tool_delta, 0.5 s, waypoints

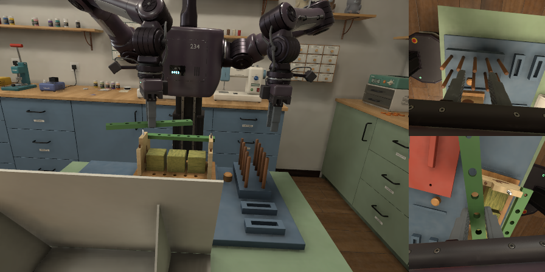R -140 193 655, 0 100 0, -34 0 94, 23. L 207 195 679, 0 100 0, -2 0 -100, 36. Base. Camera 409, 2 33 94, 100 -5 0

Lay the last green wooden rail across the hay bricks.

R440486525500499537477 L500499500500500499500 B500500500
